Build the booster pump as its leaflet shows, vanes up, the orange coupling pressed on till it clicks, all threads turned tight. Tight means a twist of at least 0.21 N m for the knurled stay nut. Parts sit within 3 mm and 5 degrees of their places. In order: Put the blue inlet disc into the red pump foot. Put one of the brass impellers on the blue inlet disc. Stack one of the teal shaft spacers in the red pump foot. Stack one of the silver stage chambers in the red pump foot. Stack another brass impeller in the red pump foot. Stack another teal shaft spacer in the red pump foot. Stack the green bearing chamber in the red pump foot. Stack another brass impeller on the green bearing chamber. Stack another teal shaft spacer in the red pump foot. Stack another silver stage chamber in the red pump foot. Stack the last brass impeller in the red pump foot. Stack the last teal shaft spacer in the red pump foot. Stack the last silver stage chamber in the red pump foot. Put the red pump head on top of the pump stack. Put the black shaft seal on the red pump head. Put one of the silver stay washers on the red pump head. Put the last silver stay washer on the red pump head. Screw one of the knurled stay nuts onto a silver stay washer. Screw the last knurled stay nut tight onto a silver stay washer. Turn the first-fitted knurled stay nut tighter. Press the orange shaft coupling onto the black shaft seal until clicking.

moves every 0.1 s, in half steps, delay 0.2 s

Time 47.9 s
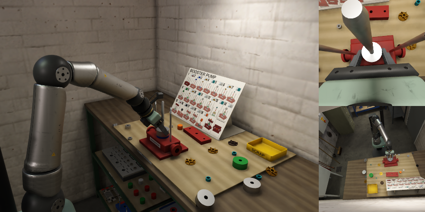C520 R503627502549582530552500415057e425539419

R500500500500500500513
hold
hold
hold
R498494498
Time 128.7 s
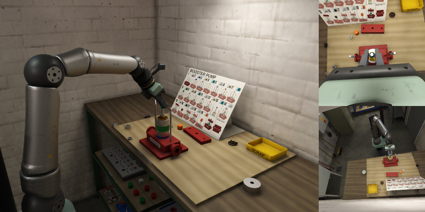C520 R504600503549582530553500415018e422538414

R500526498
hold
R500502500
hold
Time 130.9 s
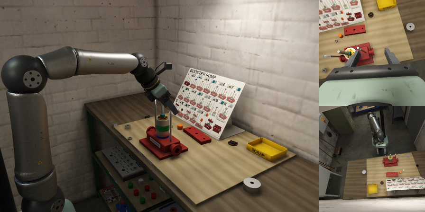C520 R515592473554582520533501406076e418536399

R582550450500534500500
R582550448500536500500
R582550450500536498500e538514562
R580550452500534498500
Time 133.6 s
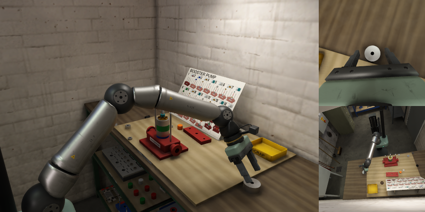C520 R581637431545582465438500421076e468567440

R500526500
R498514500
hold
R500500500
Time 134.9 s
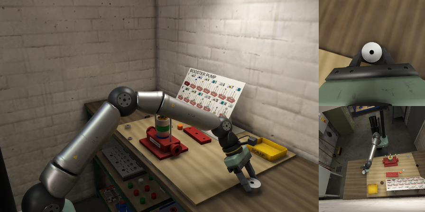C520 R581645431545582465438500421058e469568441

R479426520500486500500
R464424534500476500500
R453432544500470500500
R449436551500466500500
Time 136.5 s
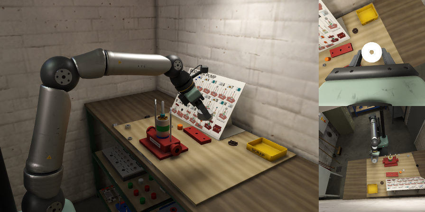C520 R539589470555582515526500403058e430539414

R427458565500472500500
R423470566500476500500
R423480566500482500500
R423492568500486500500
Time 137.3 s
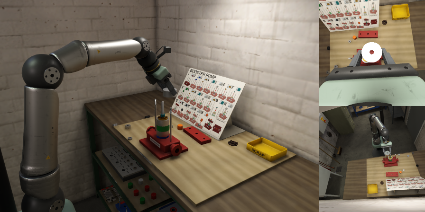C520 R507580499549582529552499415058e422537411

R488528511
R498518502
hold
R500500498
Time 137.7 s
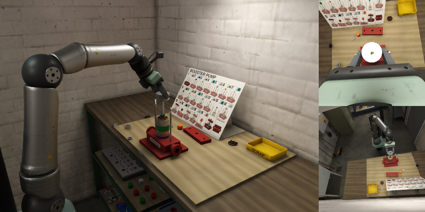C520 R503585503549582529552499415058e422538411

hold
R500500500
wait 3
R500508500
R500516500502498500500
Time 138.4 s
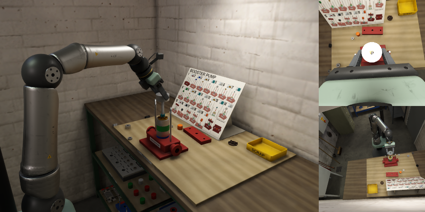C520 R503586502549582530552499415058e422537411

R500520500
R500522498
R500524500
R500524500
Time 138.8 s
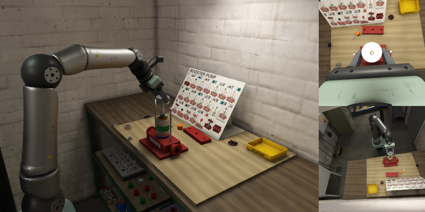C520 R503590502549582531553500415058e422537411

R500528500
R500534500
R500548500
R500558500
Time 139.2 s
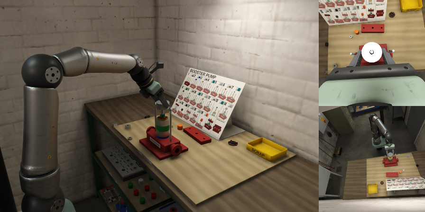C520 R503597502549582531553500415058e422538411

R500548500
R498528498
R498512498
hold
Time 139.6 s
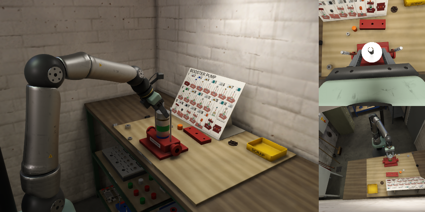C520 R503607502549582531553500415058e423538413

R500500500
hold
R500500500500500502512
hold
hold
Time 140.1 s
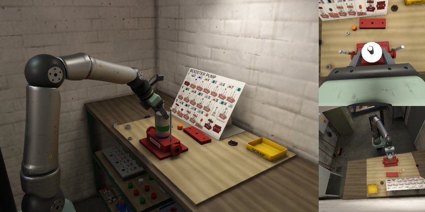C520 R503607502548582531553500415069e423538413

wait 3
R500498500
R500488500e498488502
R500476500e498474502
R500466500e500464502
R502458500e500460500
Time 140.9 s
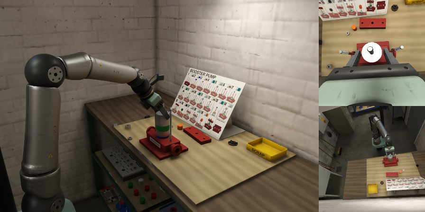C520 R503605502548582531553501415070e422535413

R500448500e500458498
R500452500e500458500
R500456500e500458500
R500458500e500460500
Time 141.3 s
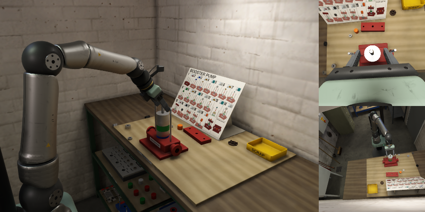C520 R503595502548582531553501415070e422526413

R500462500e500460500
R500460500e500460502
R500462500e500460502
R500462500e500460502
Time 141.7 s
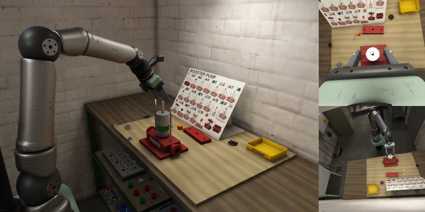C520 R503586502548582531553501415070e422517413

R500460500e500460500
R500458500e500460500
R500460500e500460500
R500462500e500460502
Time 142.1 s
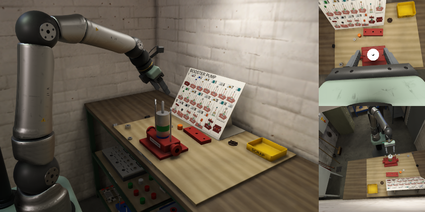C520 R503577502548582531553501415070e422508413

R500462500e500460502
R500468500e502460502
R500478500e503466504
R500490500
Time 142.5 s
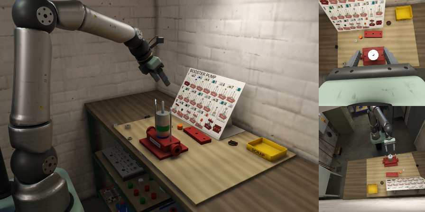C520 R503568502548582531553501415070e422499413

hold
hold
hold
hold
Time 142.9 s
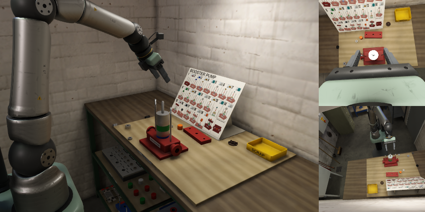C520 R503566502548582531553501415070e422497414

B501500500
B507500500
B521500500
B536500500
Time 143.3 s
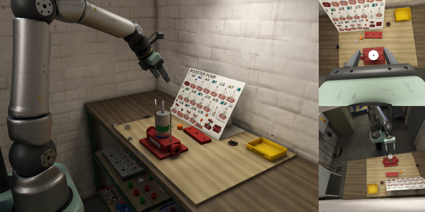C520 R504566503548582531553501415070e423497414

B546500499
B550501499
B546501500
B536500500
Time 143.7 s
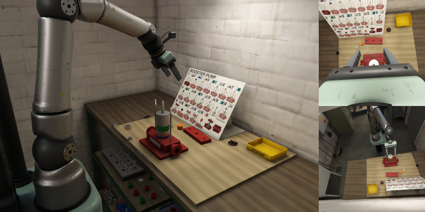C520 R520566513548582531553501415070e439497424

B520500500
hold
hold
hold
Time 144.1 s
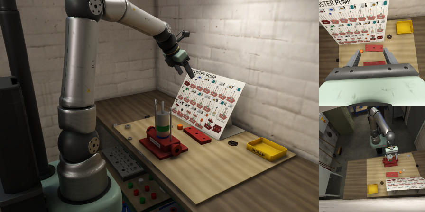C520 R529566518548582531553501415070e448497429

hold
hold
hold
hold
R502512502498492502500
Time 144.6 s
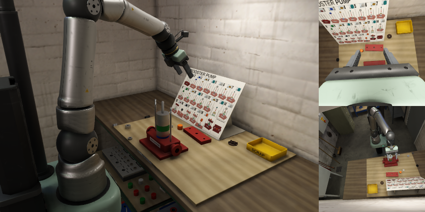C520 R528566518548582531553501415070e448497429

R505528505495482505500
R510552510492468510500
R515574513489454514507
R519588515483446516500
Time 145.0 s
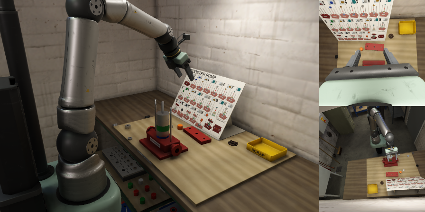C520 R529573519540585534564500424070e451498432

R519592515480442514500
R519594513480440512500
R520594510478438510500
R522594510477438507500
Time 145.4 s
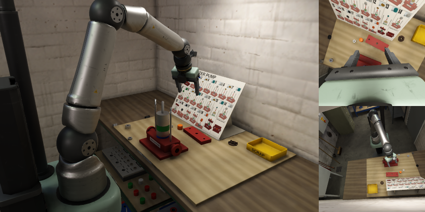C520 R534593522515593533591500458077e466504443

R522594508476440503500
R524594508476440501500
R526592509475440499500
R526588507477444494500
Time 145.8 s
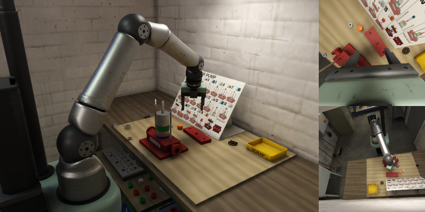C520 R539614524499598518600500504077e483518455

R523578506480450494500
R515556505487462494500
R511534504491478496500
R505514503495490497500
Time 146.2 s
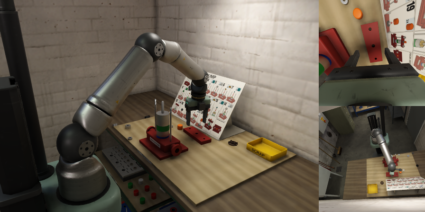C520 R544631525499600502591501541077e492531464

hold
hold
hold
hold
hold
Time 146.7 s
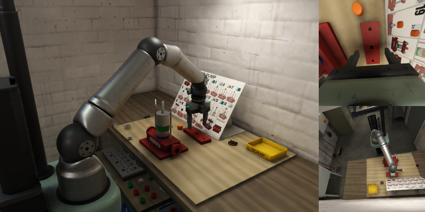C520 R545633526500600500589500545077e492532465

hold
R500500498
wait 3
R498512500
R498528500
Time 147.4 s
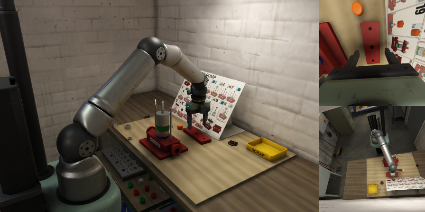C520 R544633526500600500590500545077e492532465

R500544500
R500550498
R500542498
R500528500502500500500
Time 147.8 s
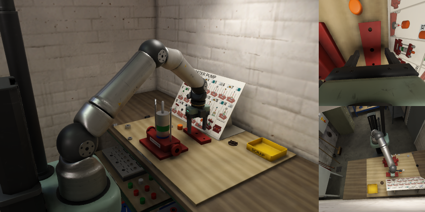C520 R544642526500600500590500545077e494536467

R500514500
hold
hold
R500498500500500500460
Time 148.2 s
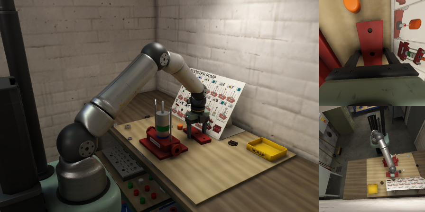C520 R544646525500600500590500545077e495537468

R500498500500500500460
R500500500500500500460
R500500500500500500490
R500500500500500500490
R500500500500500500490
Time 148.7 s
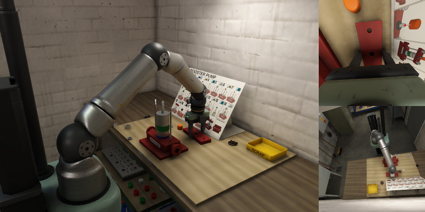C520 R544645525500600501590500545058e495537468

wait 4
R500488500
R500472500
R493440497
R486418492
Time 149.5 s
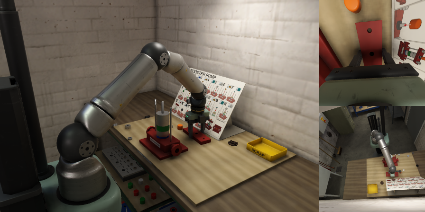C520 R544644525500600500590500545058e494536467

R473404485500496500500
R461404479
R454408474500496500500
R450412475500496500500
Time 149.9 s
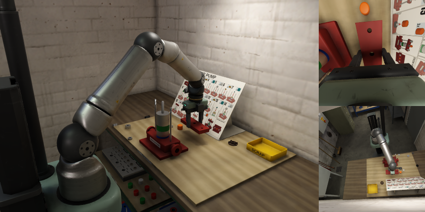C520 R538625522500600500589500546058e487524460

R450412475500496500500
R450412473500494500500
R452412473
R452412475500496500500
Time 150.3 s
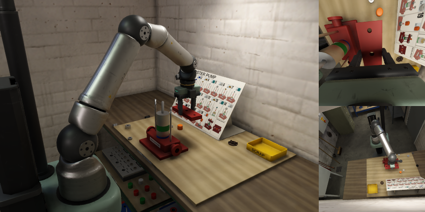C520 R527607517500600500587500549058e476512451

R455416476500496500500
R459424477502496500500
R468444484
R482464489500498502500
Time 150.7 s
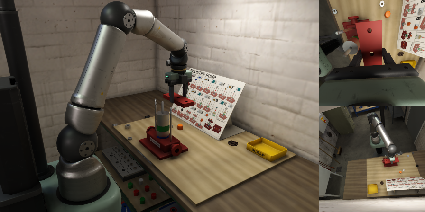C520 R518590511500600501585499552058e466504441

R493482495
R500492498
hold
hold
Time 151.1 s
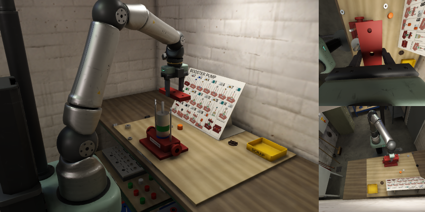C520 R515586510499600501585500553058e464502439

R500494500
hold
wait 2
R486494492
R470494483
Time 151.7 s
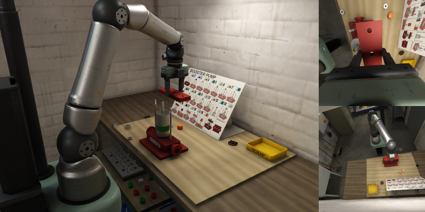C520 R515587510499600501585500553058e464502439

R452492471
R442492464
R454502470
R474510483
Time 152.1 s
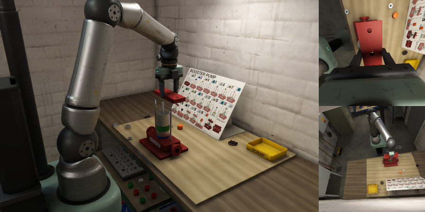C520 R506587504500600501585500553058e457499433

R491516494
R496516499
R500518500
R500520500
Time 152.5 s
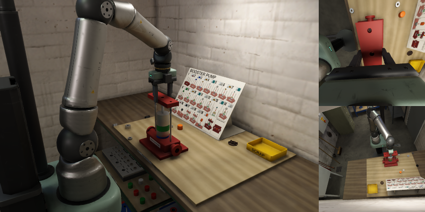C520 R502591502500600501585500553058e456498432

R500532498
R500542498500500498500
R500534500
R498518500
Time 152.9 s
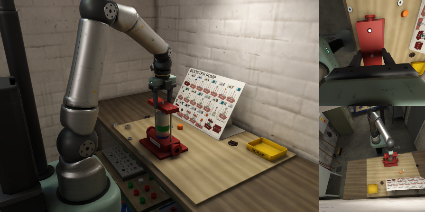C520 R502600502500600501585500553058e458499434

R500506498
hold
hold
R500500500500500500512
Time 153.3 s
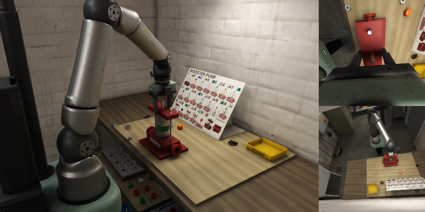C520 R502603502500600501585499553058e459500435

hold
R500498498
R500486498
R500472500
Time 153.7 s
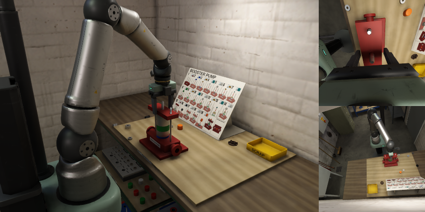C520 R502603502500600501585499553070e459500435

R498452502
R496438509500502500500
R483448528501508496500
R471472550504514491480
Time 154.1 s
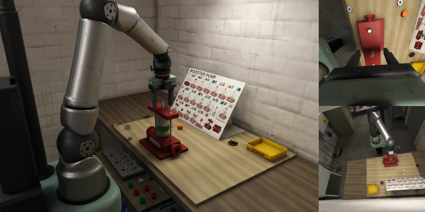C520 R502593503500600501585499552070e456499433

R463492572506520489500
R457508586504522489500
R459520593504520489500e500518561
R463526593504518489500
